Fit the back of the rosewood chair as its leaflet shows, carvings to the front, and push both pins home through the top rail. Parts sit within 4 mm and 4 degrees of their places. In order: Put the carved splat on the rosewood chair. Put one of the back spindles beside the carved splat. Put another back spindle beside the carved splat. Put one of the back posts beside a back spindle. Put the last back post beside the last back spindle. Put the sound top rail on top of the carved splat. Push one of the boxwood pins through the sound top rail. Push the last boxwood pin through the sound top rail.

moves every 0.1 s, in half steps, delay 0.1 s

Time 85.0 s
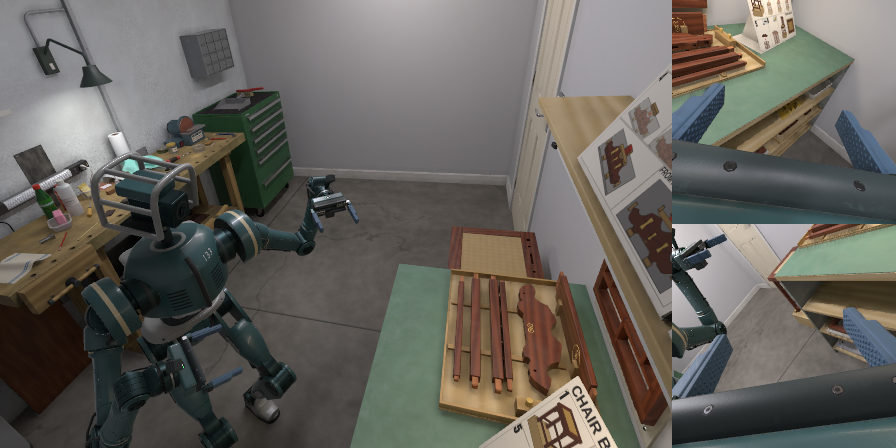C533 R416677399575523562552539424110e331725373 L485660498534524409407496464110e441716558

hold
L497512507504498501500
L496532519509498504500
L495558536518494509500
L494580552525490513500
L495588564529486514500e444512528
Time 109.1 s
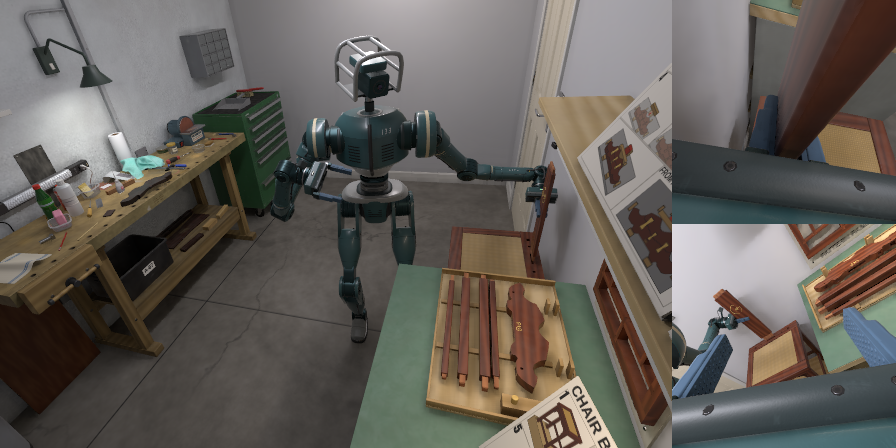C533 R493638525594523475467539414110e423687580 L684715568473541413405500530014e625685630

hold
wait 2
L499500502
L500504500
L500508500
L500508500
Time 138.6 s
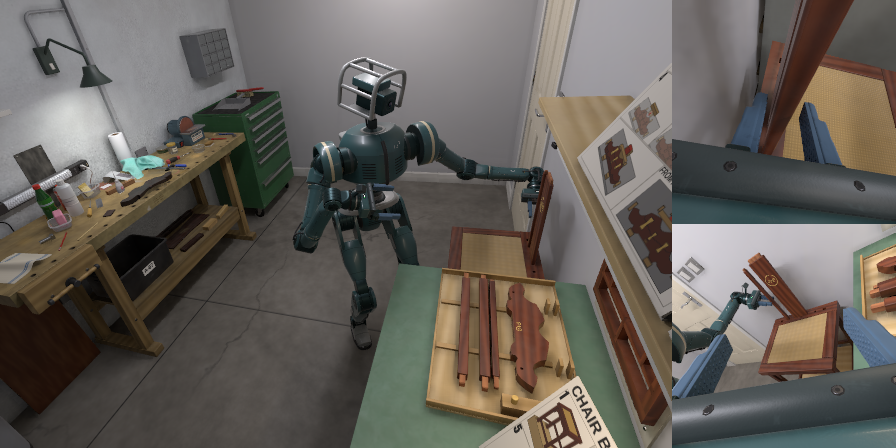C533 R533656522596523514505539408110e447705545 L691731591475550417404501530033e633697655

L505494520
L510490540503498500500
L501496543507488499500
L486508532513478496500
L469518523514472495500
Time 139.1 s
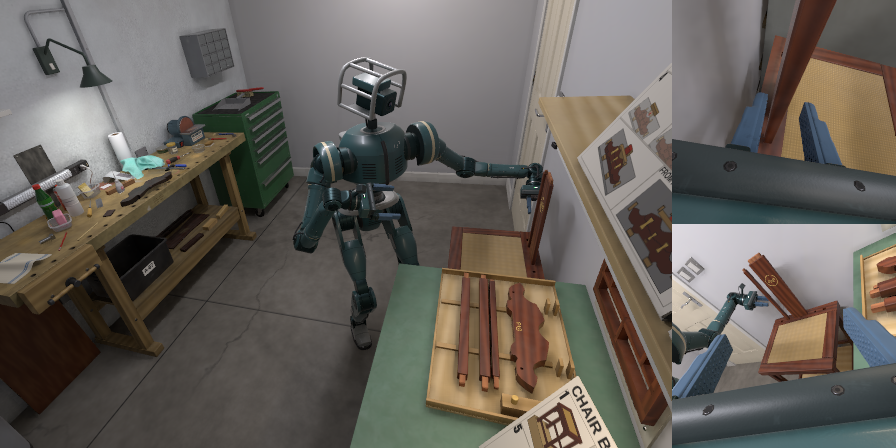C533 R533656522596523514505539408110e447705545 L692730598478552417403500526033e632696659

L455522517516468494500
L443524512516468494500
L433522510516468494500e402528544
L423518511516468494500e395522540
L416514512516470494500e391514535
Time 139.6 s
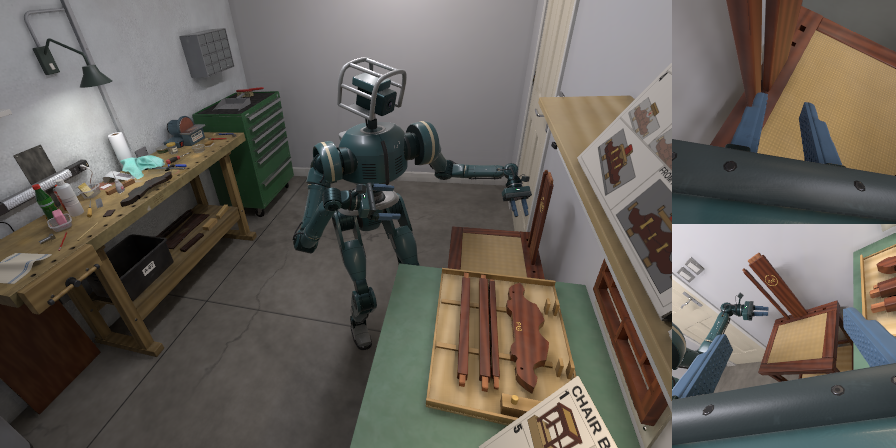C533 R533656522596523514505539408110e447705545 L680735603505565424400504497033e608704674

L410508512516470494500e390506531
L410502512516472494500e392502521
L429496508512478495500
L453494505509486498500
L477498502504492499500
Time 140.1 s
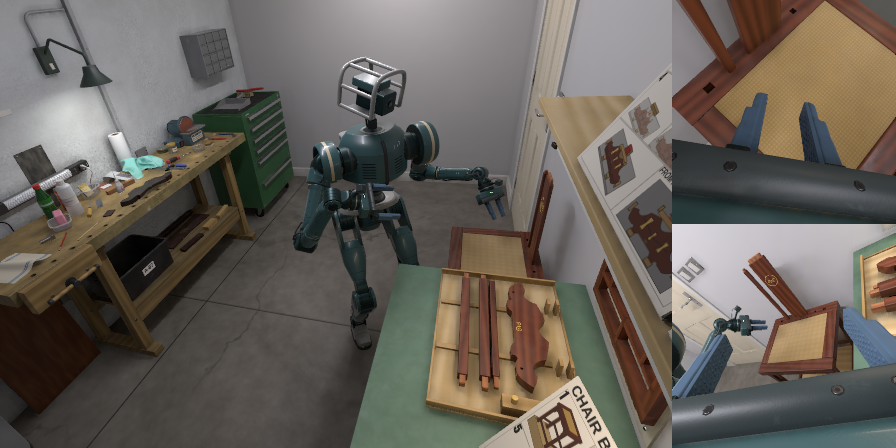C533 R533656522596523514505539408110e447704545 L658736607528574439405513472033e580706681

hold
hold
L500500500
R497502500
R482514501500500506500
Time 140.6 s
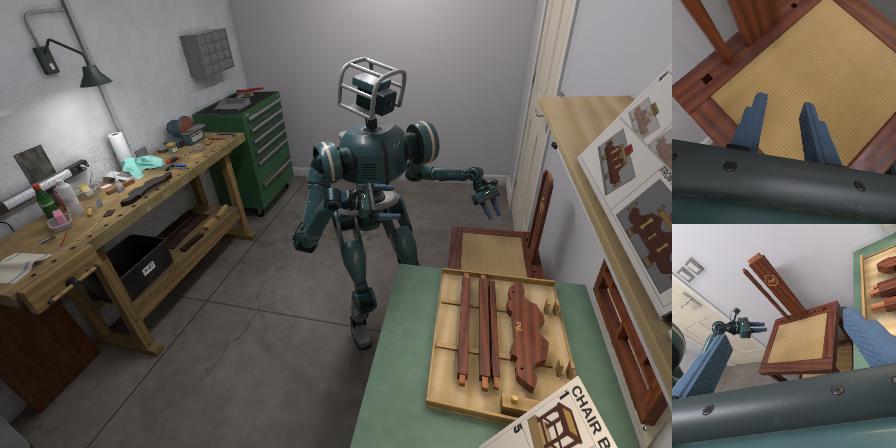C533 R533656522596523514505539408110e447705545 L655736607531575442406514469033e577706681

R462528500498500513500
R438542497496500520500
R420556495493500525500
R407562493490502528500e430490540
R405562492489502529460e436488543
